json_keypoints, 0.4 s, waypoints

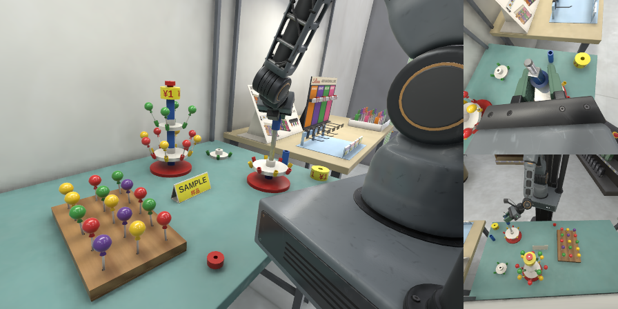R 512 -109 248, 57 -67 -47, -76 -65 0, 26. Base. Camera -72 400 365, 81 -49 -34, -49 -87 7
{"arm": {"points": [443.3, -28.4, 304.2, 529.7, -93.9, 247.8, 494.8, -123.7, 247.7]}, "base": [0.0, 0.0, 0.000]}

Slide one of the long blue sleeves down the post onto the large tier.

{"arm": {"points": [443.6, -28.6, 222.4, 520.3, -102.2, 165.9, 504.8, -115.5, 165.8]}, "base": [0.2, 0.0, 0.000]}
